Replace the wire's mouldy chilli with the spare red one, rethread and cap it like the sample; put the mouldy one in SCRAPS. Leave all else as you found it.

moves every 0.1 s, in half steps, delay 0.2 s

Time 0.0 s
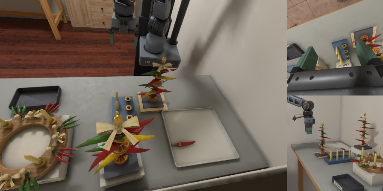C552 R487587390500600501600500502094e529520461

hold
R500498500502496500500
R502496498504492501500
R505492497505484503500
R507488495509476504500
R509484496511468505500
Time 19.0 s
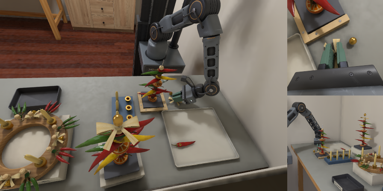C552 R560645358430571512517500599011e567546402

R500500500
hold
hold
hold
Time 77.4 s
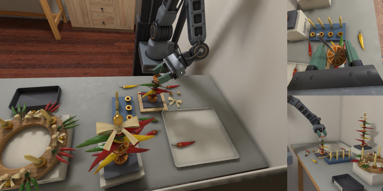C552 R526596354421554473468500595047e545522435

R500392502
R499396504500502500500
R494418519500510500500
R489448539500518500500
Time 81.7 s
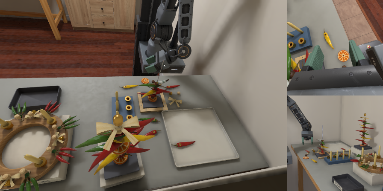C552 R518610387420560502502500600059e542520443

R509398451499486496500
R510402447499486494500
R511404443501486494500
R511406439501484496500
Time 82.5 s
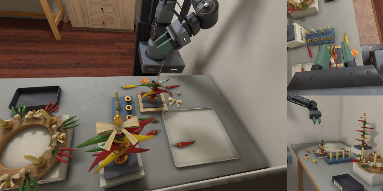C552 R523570364427567486480499598031e539519451

R507514459501484494500
R503528484500490498500
R500522498
hold
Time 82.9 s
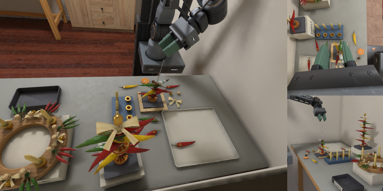C552 R525570355432570478469499595031e540519447

hold
R500500500
R500502500
R500516500500498502500
R500534498497496505500
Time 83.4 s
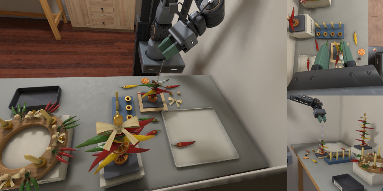C552 R525571355433570477468500595031e540519447

R500560498495492511500
R500584498492488517500
R502600498491486521500
R502604498491486521500
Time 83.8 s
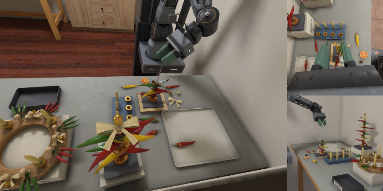C552 R525583354429564471463501593031e541520445

R502602498492486519500
R502594498493488515500
R502572498496492509500
R500546500
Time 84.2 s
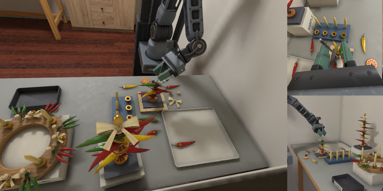C552 R526605354424551460454500589031e545522434

R500522500
hold
hold
R500498500500500500483
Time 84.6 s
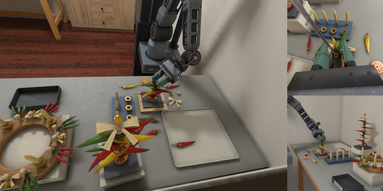C552 R526611354424550459452500588031e547523429

hold
hold
hold
hold
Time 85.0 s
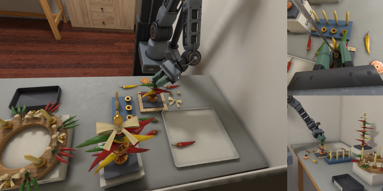C552 R526611354424550459452500588019e547523429

hold
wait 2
R500484500
R500462500
R500428500
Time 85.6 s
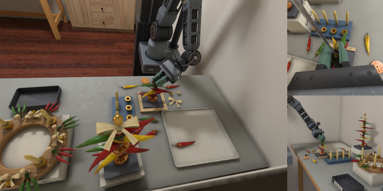C552 R526610354424550459452500588018e546523430

R500404500
R500390502
R500388500
R500388500
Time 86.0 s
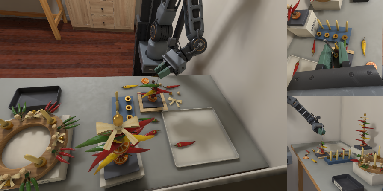C552 R526591354424550459452500588018e542520442

R504396501
R522434501500496500500
R547478502500492500500
R569524501500490500500
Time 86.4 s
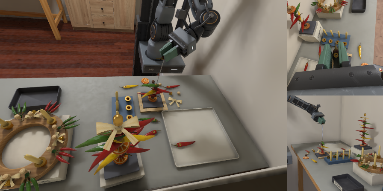C552 R528571354424550458451500587018e540519451

R582558502500488500500
R588574501500486500500
R588576501500486500500
R587576503500488500500
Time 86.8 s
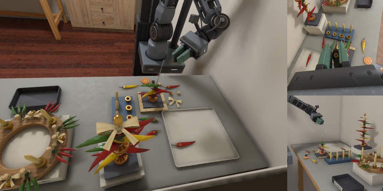C552 R544580355428550452444500583018e543520446

R587576503500488498500
R587576503500486498500
R586576501500486500500
R582582502500486500500
